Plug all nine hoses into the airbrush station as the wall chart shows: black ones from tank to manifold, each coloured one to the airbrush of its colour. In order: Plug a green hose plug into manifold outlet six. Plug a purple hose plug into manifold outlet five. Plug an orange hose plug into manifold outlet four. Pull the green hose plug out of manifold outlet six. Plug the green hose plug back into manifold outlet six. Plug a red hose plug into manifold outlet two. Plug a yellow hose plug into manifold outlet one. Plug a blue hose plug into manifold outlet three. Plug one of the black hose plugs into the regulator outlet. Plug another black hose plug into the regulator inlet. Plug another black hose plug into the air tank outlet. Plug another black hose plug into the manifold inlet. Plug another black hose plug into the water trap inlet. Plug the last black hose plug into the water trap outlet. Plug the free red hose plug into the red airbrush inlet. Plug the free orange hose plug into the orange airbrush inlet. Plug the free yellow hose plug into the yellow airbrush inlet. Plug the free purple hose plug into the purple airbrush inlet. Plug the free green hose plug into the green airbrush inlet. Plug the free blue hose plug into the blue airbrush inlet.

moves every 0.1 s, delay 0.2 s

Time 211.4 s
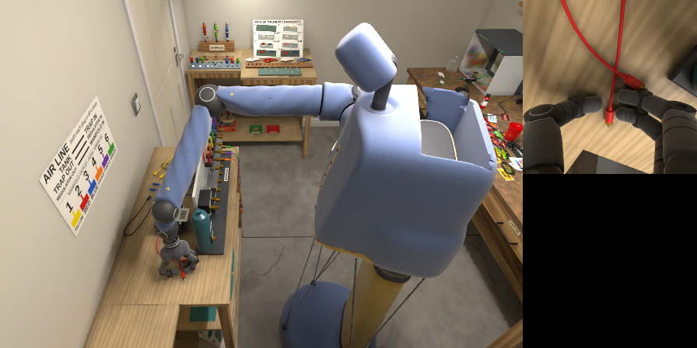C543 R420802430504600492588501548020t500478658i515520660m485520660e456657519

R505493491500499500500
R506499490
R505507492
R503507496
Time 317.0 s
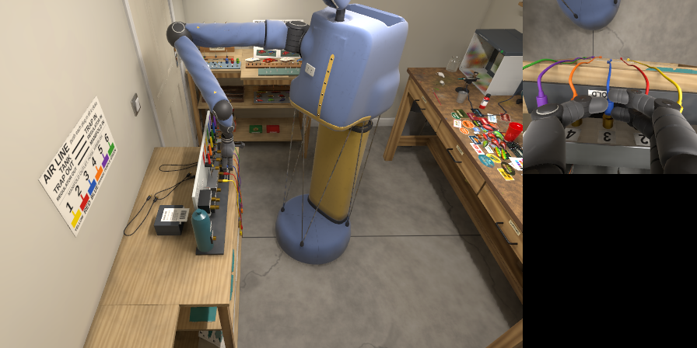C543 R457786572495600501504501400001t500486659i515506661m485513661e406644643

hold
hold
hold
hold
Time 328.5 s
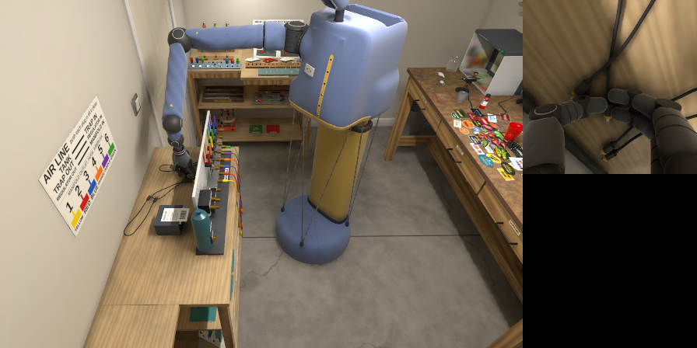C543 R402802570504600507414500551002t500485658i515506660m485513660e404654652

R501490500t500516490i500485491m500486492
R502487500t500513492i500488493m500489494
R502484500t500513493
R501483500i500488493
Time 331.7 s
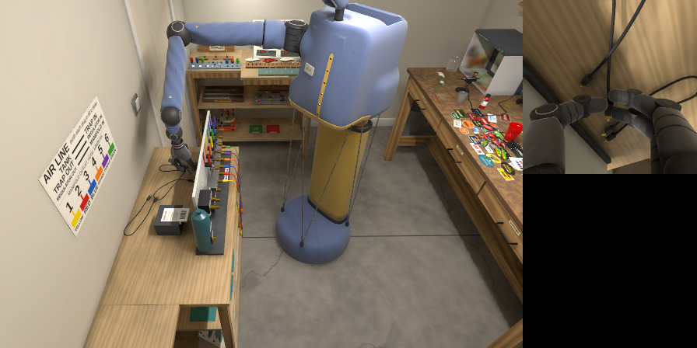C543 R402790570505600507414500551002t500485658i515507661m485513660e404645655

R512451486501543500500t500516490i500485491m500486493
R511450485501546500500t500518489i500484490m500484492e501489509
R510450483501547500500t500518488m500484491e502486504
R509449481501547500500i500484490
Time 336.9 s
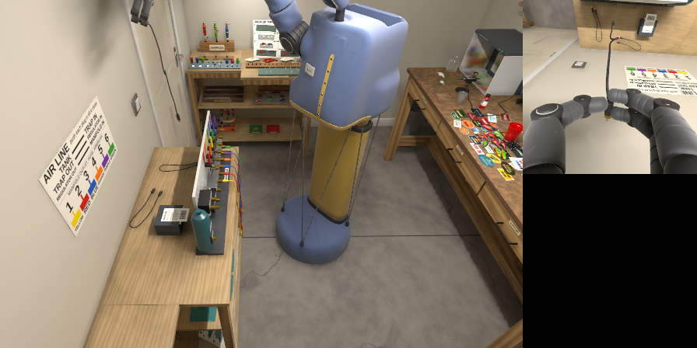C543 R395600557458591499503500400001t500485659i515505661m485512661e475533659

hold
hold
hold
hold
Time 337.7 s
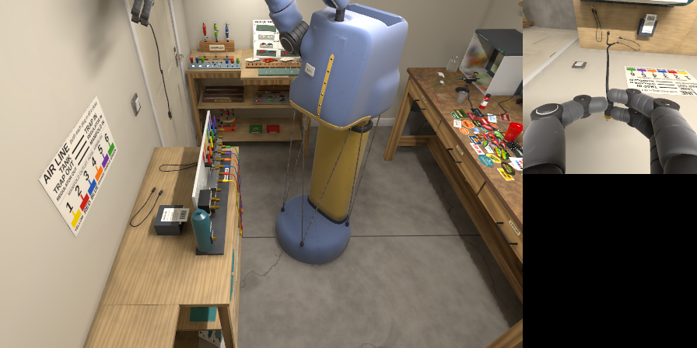C543 R396600557458591499503500400001t500485659i515506661m485512661e475533659

hold
hold
hold
hold
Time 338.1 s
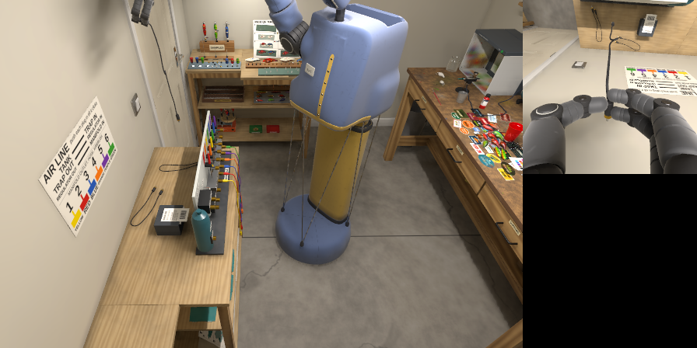C543 R396600557458591499503500400001t500485659i515506661m485512661e475533659

hold
hold
hold
hold
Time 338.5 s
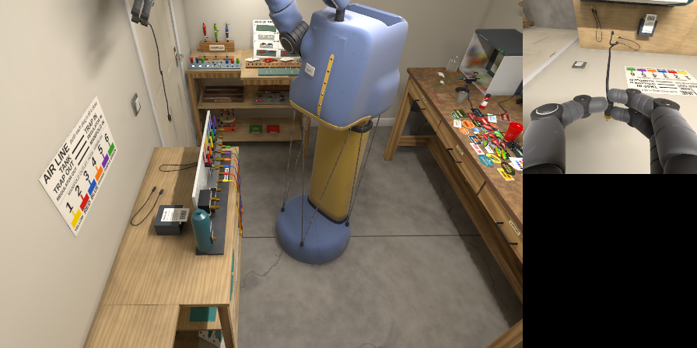C543 R396600557458591499503500400001t500485659i515506661m485512661e475533659

hold
hold
hold
hold
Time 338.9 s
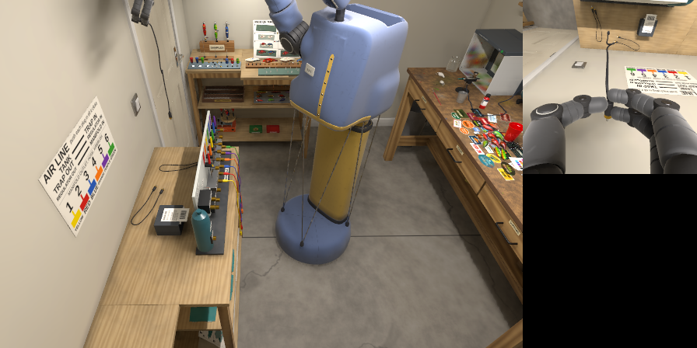C543 R396600557458591499503500400001t500485659i515506661m485512661e475533659

hold
hold
hold
hold
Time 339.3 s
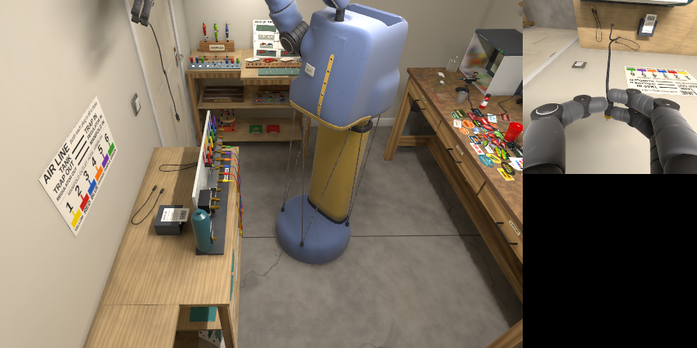C543 R395600557458591499503500400001t500485659i515506661m485512661e475533659

hold
hold
hold
hold
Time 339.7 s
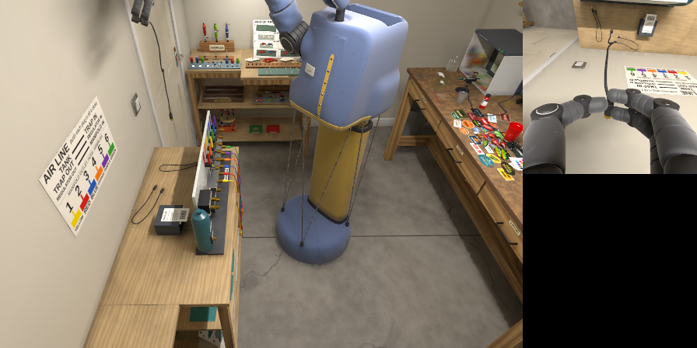C543 R396600558458591499503500400001t500485659i515505661m485512661e475533659

hold
hold
hold
hold
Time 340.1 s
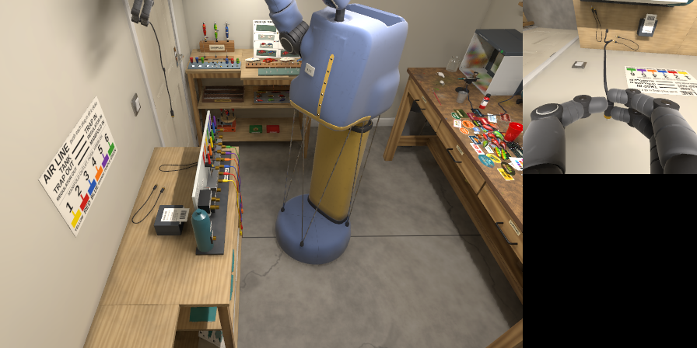C543 R395600557458591499503500400001t500485659i515505661m485512661e475533659

hold
hold
hold
hold
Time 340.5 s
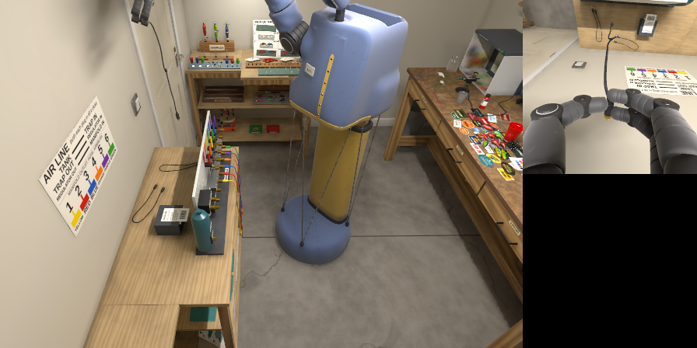C543 R396600557458591499503500400001t500485659i515505661m485512661e475533659

hold
hold
hold
hold
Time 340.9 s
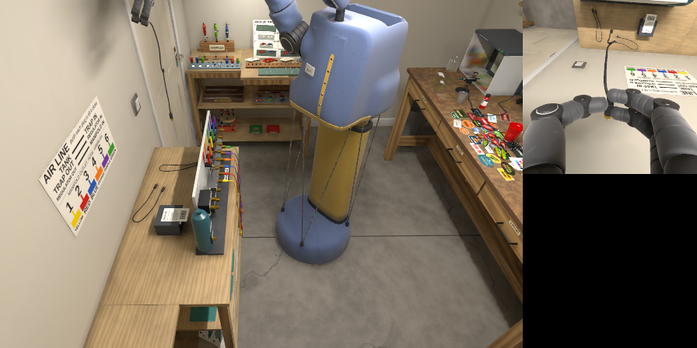C543 R396600557458591499503500400001t500485659i515505661m485512661e475533659

hold
hold
hold
hold
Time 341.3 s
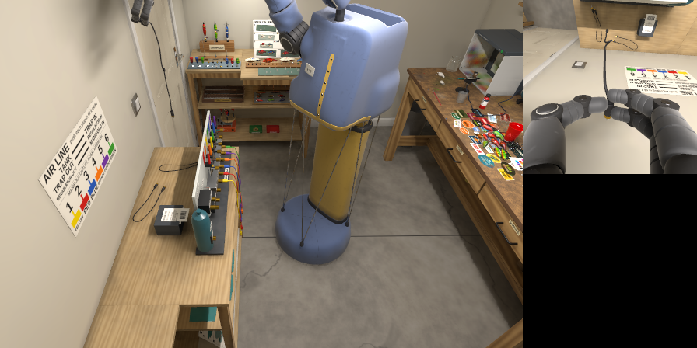C543 R396600557458591499503500400001t500485659i515505661m485512661e475533659

hold
hold
hold
hold
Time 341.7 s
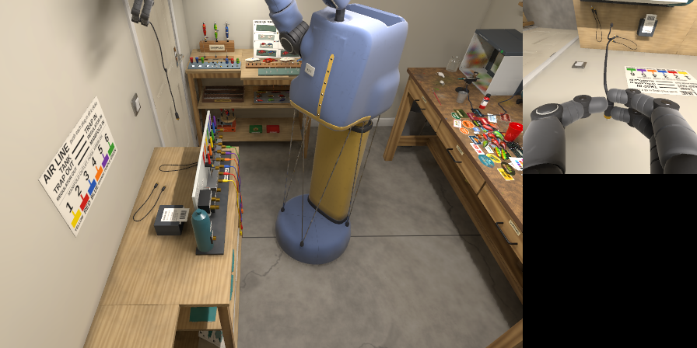C543 R396600557458591499503500400001t500485659i515505661m485512661e475533659

hold
hold
hold
hold
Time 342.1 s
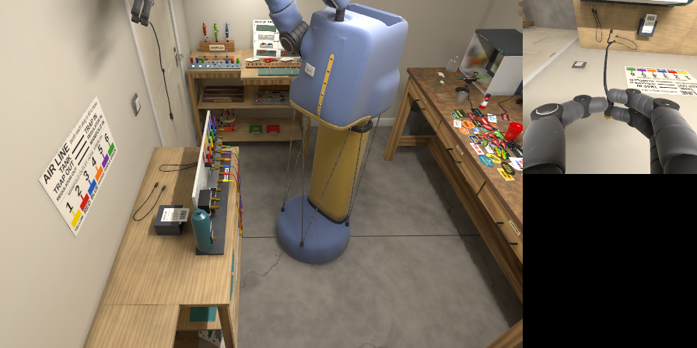C543 R396600557458591499503500400001t500485659i515505661m485512661e475533659

hold
hold
R507499497
R513500494
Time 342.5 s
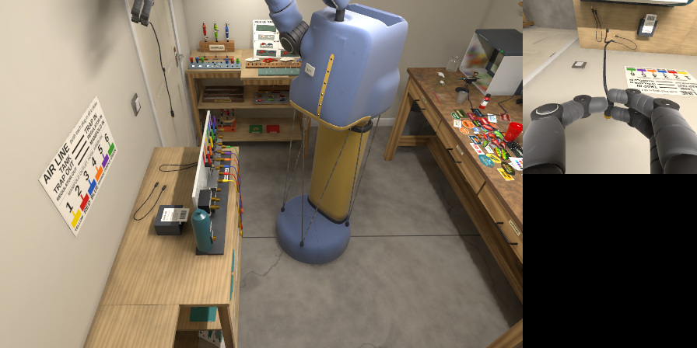C543 R396600557458591499503500400001t500485659i515505661m485512661e475533659

R521500490
R527501487
R532502485e505498493
R535503483500500499500e506497491
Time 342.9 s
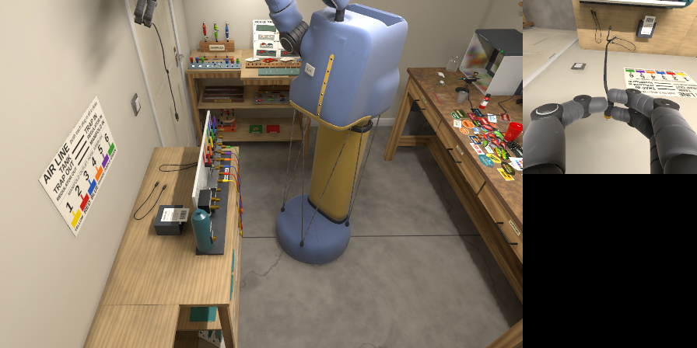C543 R400600555458591499503500400001t500485659i515505661m485512661e476533658

R540503480500500498500e507497489
R544504477500500497500t500515491i500487492e506498486
R550505474500500497500t500517489i500486490m500485491e519493483
R556507472500500496500t500519488i500484490m500484491e525491481
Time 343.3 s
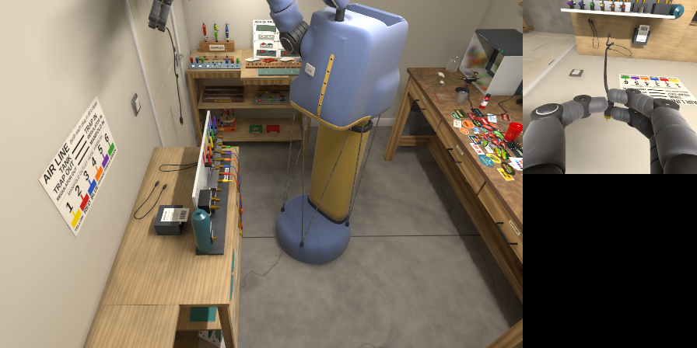C543 R414602549459591499503500400001t500485659i515505661m485512661e480531655

R563508469500500496500t500519487i500484489m500483490e521494479
R566512467500500496500e511499478
R564519467499500495500t500519487i500484489e503502477
R560526468499499494500e497506476
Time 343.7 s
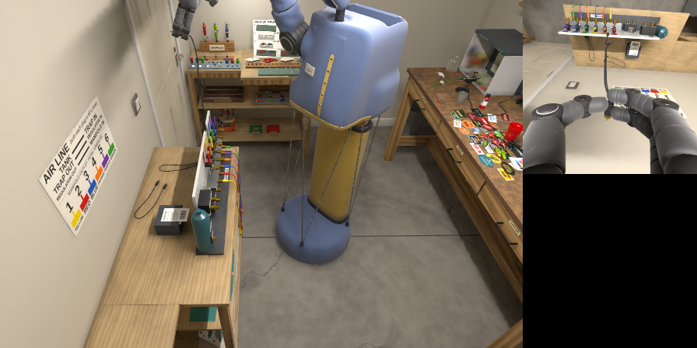C543 R437605538462593499503500400000t500486659i515505661m485513661e490527647

R555534471500499494500e490509476
R549539475500500493500e484513477
R543543479499500493500e478515478
R538547481499500493500e474518479
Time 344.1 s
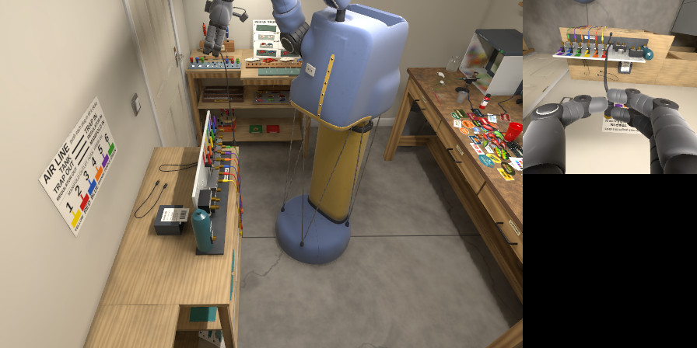C543 R462616526468595499503500400000t500486659i515504661m485513661e492529637

R533551484499499494500
R529555486500499494500
R521553489500500494500e468525479
R514549492499500495500e471524483
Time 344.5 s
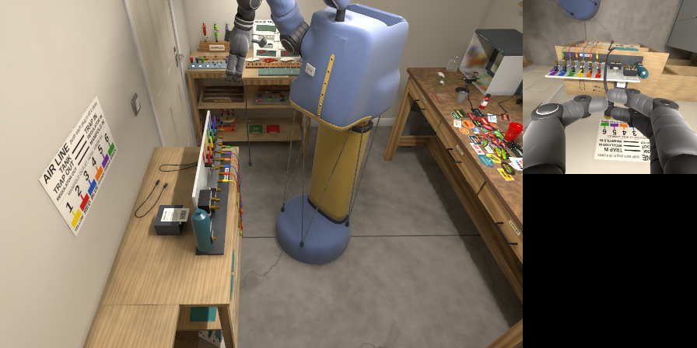C543 R478636518476597499503500400000t500486659i515504661m485513661e484535628

R511546495499500496500e466527485
R509555498500500495500e459536481
R506567498500500495500t500517489i500486490m500484491e458541478
R503575498500499495500t500514491i500488492m500487493e461544477
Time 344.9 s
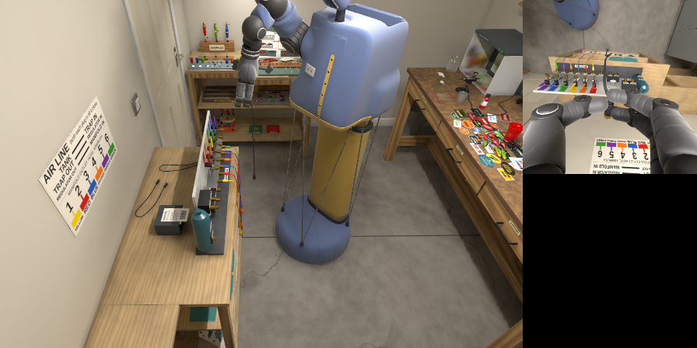C543 R485658515482598500503500400000t500486659i515504661m485513661e472545619

R502576499500499495500t500516490i500487491m500485492e465544477
R502576500500500496500t500518489i500485490m500484491e468545477
R502576501500500497500t500520487i500484489m500483490e471547475
R502576501500500497500e474549474
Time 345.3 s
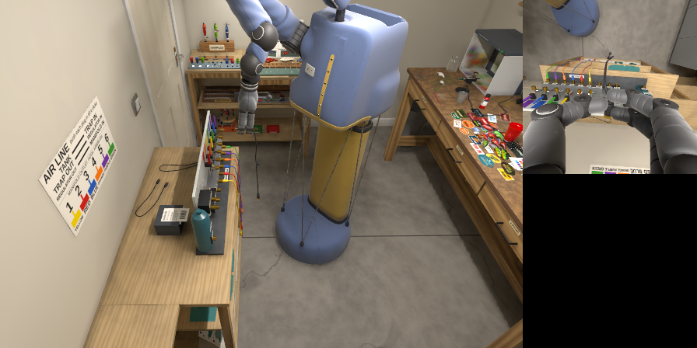C543 R486688514489599501504502400000t500486659i515505661m485513661e458562608

R501576501500500497500m500482490e477550474
R499577500500500498500e480552474
R497576500501500498500e483553474
R495573500e485552477
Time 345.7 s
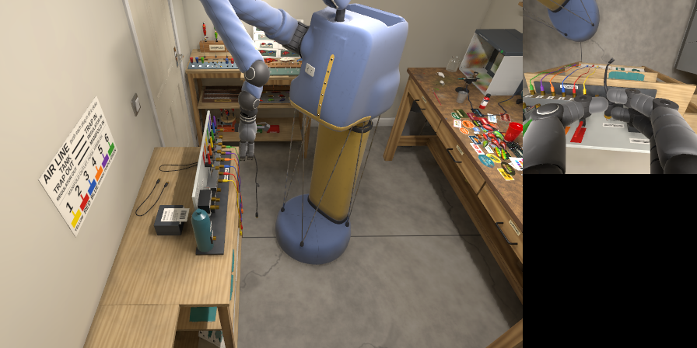C543 R486721514494600503503503400000t500486659i515505662m485513661e448581597

R492568500e486550481
R488561500e488545485
R485553500500500500500e490540489
R485546500e492536491
